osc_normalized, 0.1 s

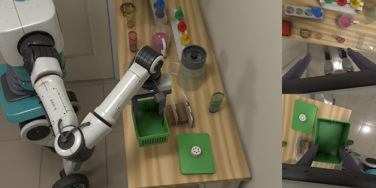R 317 -455 169, 0 -1 -100, -98 22 -1, 73. L 436 62 289, 0 0 -100, 0 -100 0, 128. Base. Camera 43 -1018 1118, 24 54 -80, 92 -40 0

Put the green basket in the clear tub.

[0.044, 0.144, -0.002, 0.000, 0.000, 0.000, -0.17, 0.000, 0.000, 0.000, 0.000, 0.000, 0.000, -1.00, 0.000, 0.000, 0.000]
